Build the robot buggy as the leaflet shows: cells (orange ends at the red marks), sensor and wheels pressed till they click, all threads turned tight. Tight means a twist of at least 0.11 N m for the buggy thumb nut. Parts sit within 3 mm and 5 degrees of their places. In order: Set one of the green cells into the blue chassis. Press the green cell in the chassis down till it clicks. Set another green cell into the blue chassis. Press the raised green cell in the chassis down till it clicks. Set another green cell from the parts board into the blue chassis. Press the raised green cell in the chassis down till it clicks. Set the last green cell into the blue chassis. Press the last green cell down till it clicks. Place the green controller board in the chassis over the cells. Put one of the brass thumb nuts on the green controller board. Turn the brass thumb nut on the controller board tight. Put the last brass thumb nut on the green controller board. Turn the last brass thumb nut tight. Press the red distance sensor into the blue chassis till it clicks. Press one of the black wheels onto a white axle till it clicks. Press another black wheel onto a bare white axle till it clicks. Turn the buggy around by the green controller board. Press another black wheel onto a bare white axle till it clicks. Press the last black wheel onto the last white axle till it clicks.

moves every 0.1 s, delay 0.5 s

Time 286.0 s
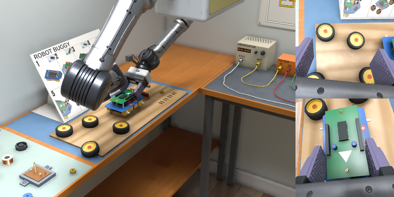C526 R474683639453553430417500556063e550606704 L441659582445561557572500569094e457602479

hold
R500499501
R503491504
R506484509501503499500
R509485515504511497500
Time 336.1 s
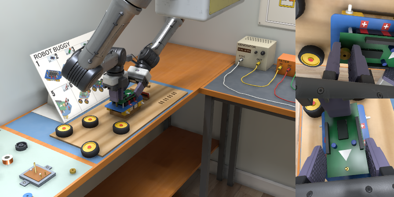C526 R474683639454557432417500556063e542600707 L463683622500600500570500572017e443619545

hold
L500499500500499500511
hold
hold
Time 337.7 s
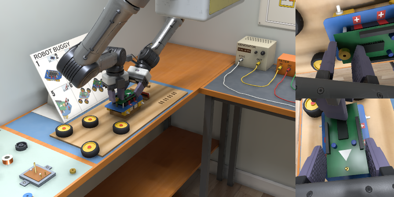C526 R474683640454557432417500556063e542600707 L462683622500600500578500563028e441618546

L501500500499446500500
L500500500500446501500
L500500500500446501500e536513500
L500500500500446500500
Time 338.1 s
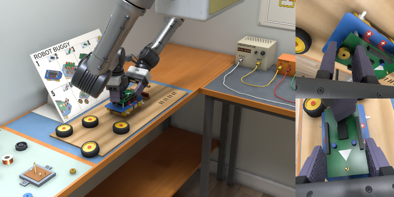C526 R474683639454557432417500556063e542600707 L462683622501600500509500600028e452625542

L500500500500446500500
L500500500499446501500
L500500500499446501500
L500500500500446500500
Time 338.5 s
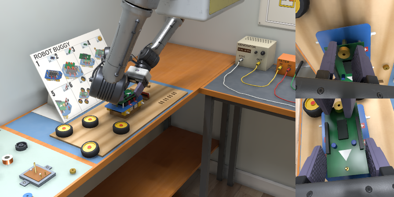C526 R474683640454557432417500556063e542600707 L463683622501600500435500576028e465630541

L500500500500446500500
L500500500500447501500
L500500501500456501500
L500500500500468500500
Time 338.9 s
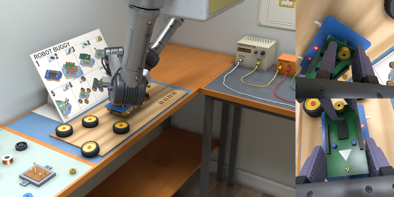C526 R474683639454557432417500556063e542600707 L462683622500600500400500507028e480635543

L500500500500482500500
L500500500
hold
hold
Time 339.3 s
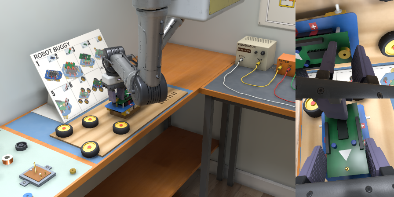C526 R474683640454557432417500556063e542600707 L463683622500600500425500434028e496636548

hold
hold
hold
L500501500
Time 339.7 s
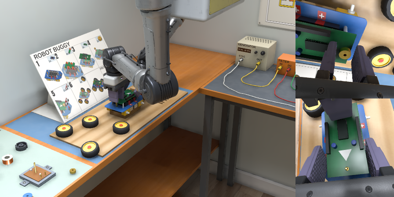C526 R474683639454557432417500556063e542600707 L463683622500600500449500414028e503635551

hold
hold
hold
L500500500500500500472
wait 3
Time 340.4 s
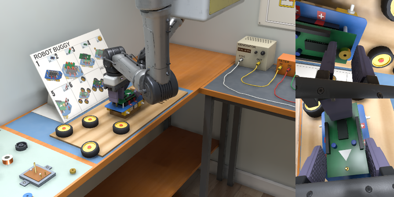C526 R474683639454557432417500556063e542600707 L463683622500600500448500414028e503635551

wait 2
L500500500500505500500
L500500500500515500500
L500500500500528500500
L500500500500542500500
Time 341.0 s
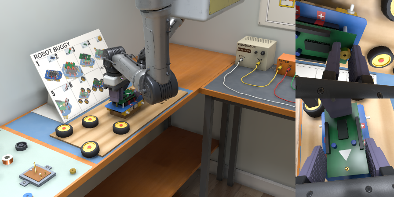C526 R474683639454557432417500556063e542600707 L463683622500600500448500414017e503635551

L500500500500551500500
L500500500500554500500
L500500500500554500500
L499500500500554500500
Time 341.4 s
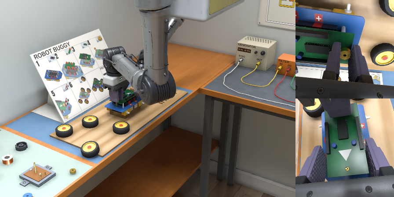C526 R474683640454557432417500556063e542600707 L463683622500600500436500423016e501636550

L499500500500554500500
L499500500500554500500
L500500500500554500500
L500499500500554500500
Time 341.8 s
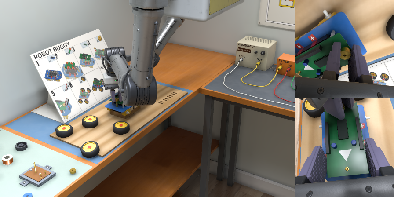C526 R474683639454557432417500556063e542600707 L463683622500600500401500486016e487636544

L500499500500554500500
L500499500500554500500
L500500500500554500500e473487504
L500500500500554500500
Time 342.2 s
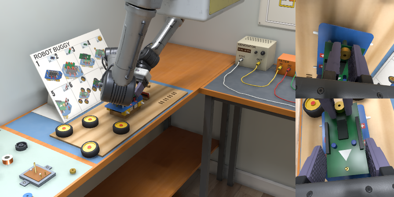C526 R474683639454557432417500556063e542600707 L463683622500600500421500561016e471633541

L500499500500554500500
L500499500500555500500
L500499501500555500500
L500499501500554500500
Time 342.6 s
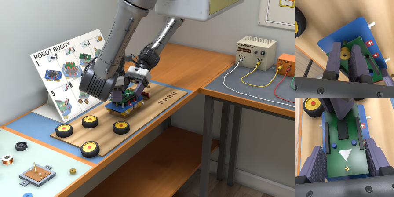C526 R474683640454557432417500556063e542600707 L463683622500600500488500599016e456627542

L500500500500549499500
L500500500500538499500e488489506
L500499500500525500500
L500499500500512500500
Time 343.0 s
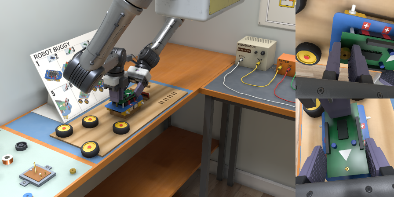C526 R474683639454557432417500556063e542600707 L463683622500600500563500578016e445621544

hold
hold
hold
L500500500500500500512
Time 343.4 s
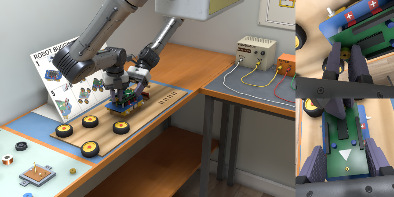C526 R474683640454557432417500556063e542600707 L463683622500600500597500525016e437614548

hold
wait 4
L500500500500495500500
L500500500500485500500
L500500500500473500500
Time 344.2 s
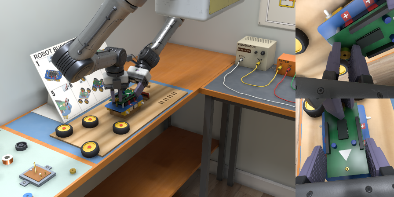C526 R474683639454557432417500556063e542600707 L463683622500600500598500519016e436613548

L500500500500460500500
L501500500500452500500
L501500500500449500500
L500500500500449500500
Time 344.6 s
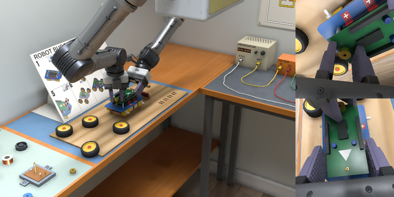C526 R474683639454557432417500556063e542600707 L463683622500600500598500522028e437614548

L499500500499448500500e526517493
L500500500499448500500
L501501500500449500500
L500500500500449501500
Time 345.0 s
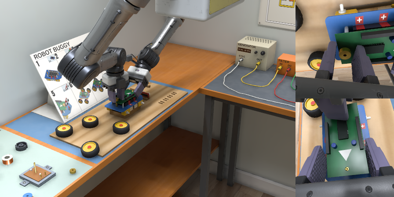C526 R474683639454557432417500556063e542600707 L463683622500600500573500568028e442618545

L500500500500449501500
L500500500500449500500
L500500500500449500500
L500500500499449500500
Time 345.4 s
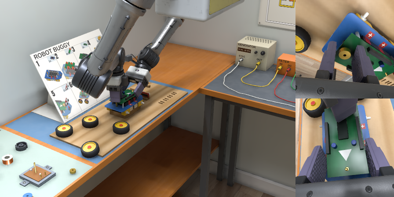C526 R474683639454557432417500556063e542600707 L463683622501600500506500600028e453625542

L500500500500449500500e537510505
L500500500500449501500
L501500500500449501500
L500500501500449500500
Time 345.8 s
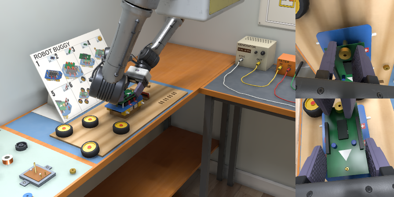C526 R474683640454557432417500556063e542600707 L463683622501600500436500577028e464630541

L500500500500449500500
L500500500499449500500
L500500500499449500500
L500500500500453501500
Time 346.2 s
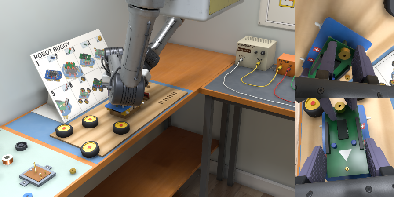C526 R474683639454557432417500556063e542600707 L463683622501600500401501512028e479635542

L501500500500463501500
L500500500500476500500
L500500500500489500500
L499500500
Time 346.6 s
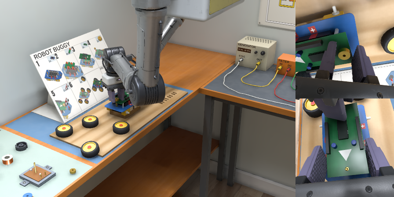C526 R474683639454557432417500556063e542600707 L463683622501600500419500441028e495636547

L500500500
hold
L500500500500501500472
hold
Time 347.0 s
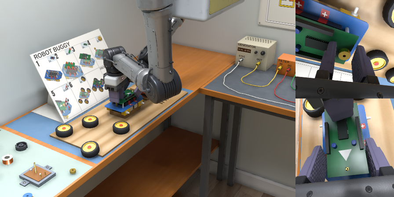C526 R474683640454557432417500556063e542600707 L463683622501600500462500407028e506635553

hold
hold
hold
hold
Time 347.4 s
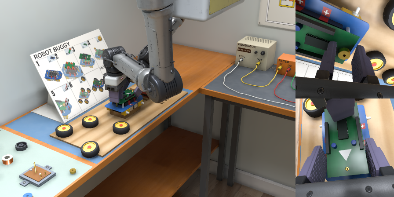C526 R474683640454557432417500556063e542600707 L463683622500600500465500406028e506635553

hold
hold
L500500500500505500500
L500500500500514500500
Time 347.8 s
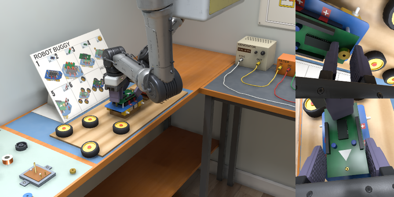C526 R474683640454557432417500556063e542600707 L463683622500600500464500407018e506635553

L500500500500527500500
L500500501500541500500
L500500500500549500500
L500500500500551500500
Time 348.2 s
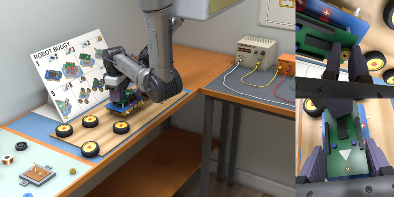C526 R474683640454557432417500556063e542600707 L463683622500600500463500407016e506635553

L500500500500552500500
L499500500500552500500
L499500500500552500500
L500500500500552500500
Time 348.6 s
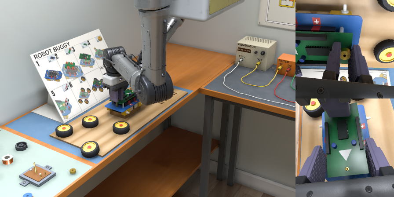C526 R474683639454557432417500556063e542600707 L463683622500600500425500433016e499636549

L500500500500552500500
L500500500500552500500
L500500500500552500500
L500500500500552500500
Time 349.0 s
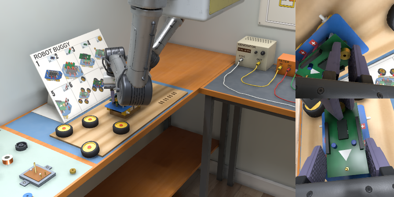C526 R474683639454557432417500556063e542600707 L463683622500600500400500503016e483635543

L500500500500552500500
L500500500500552500500
L500500500500552500500
L500500500500553500500
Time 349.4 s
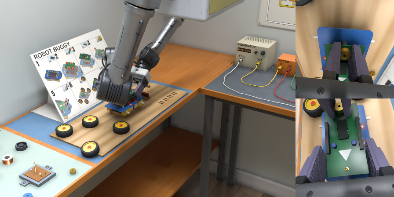C526 R474683639454557432417500556063e542600707 L463683622500600500430500571016e468632541

L500500500500553500500
L500500499500553500500e478486507
L500500499500547500500
L500499500500538500500
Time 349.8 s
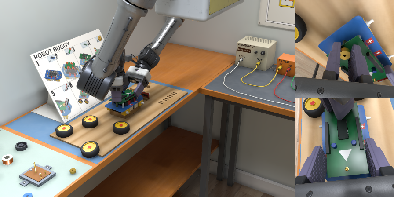C526 R474683639454557432417500556063e542600707 L463683622500600500498500600016e455626542

L500499500500526500500
L500499500500513500500
L500500500
hold
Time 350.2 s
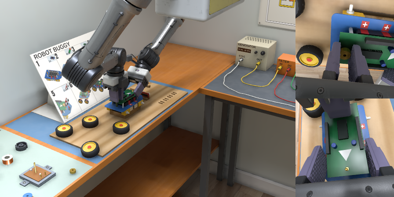C526 R474683639454557432417500556063e542600707 L463683622500600500567500574017e444620545

hold
L500500500499509500500
L500500500499518500500
L500500500500522500500
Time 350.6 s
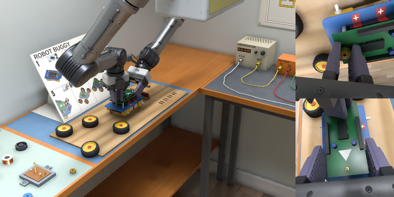C526 R474683639454557432417500556063e542601707 L463683622500600500587500550017e439616546

L500500500500521500500
L500500500500514500500
hold
L500500500500502500500
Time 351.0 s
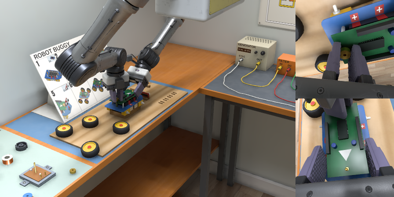C526 R474683639454557432417500556063e542600707 L463683622500600500591500542017e439616547

hold
R500500500500499500513 L500500500500501500512
hold
hold
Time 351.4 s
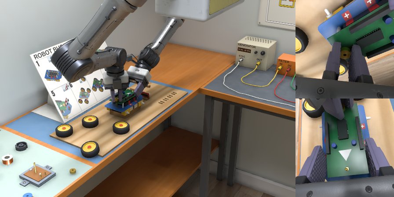C526 R474683640454557432418500557063e542600707 L463683622500600500598500520016e436613549

hold
hold
hold
R500498500 L500498500
R502490504500501500500 L500489500
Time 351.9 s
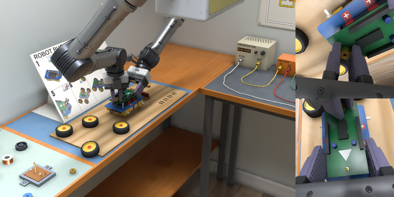C526 R474683640454557432417500556064e542600707 L463683622500600500598500520017e436613549

R504482508501503499500 L500480501501499500500
R501483512504511497500 L499478503509496503500
R496489514507520495500 L498482504518494506500
R494495512507525493500 L499490503523492508500e506507469
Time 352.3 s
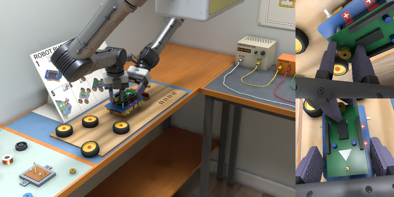C526 R474683640454557432417500556076e542600707 L463683622500600500598500519028e436613549

R493499512507527491500e494495502 L499496504525492509500e513511468
R494501512507527490500e493499498 L499498506526493509500
R494502511506526490500e491501496 L498498505527495508500
R493502512505526490500 L499497505528498507500
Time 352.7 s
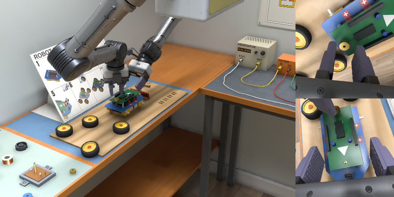C526 R474677644448561440424500565076e543595712 L462675623497600509597501523028e434611547

R494501511504527490500 L499497505528501506500
R495501511503527489500 L500496505528504505500
R496501511502527489500 L501497505528507505500
R495501511501526489500 L502496504526512504500
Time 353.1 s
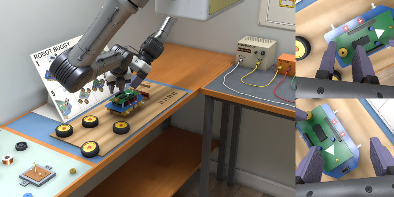C526 R472676649440573469454500589076e540592713 L462673625483589543594502534028e438615534

R496501510499526489500 L503496503523517503500
R495500510498527489500 L503497503519521503500
R496500510497527489500 L505499502514524503500
R497501509496526489500 L506499501508526502500
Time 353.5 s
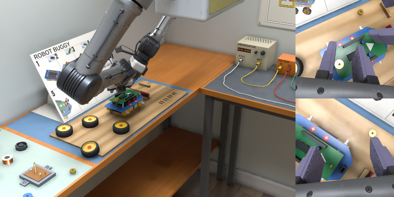C526 R469677653445583496492500600076e536593711 L462671628478563575595496531028e445618520

R496501509495526490500 L505499501503527503500
R495500508494527491500 L504499501496527505500
R496500508494527491500 L505501499490526506500
R496500508493526492500 L502503498486522507500e435458538
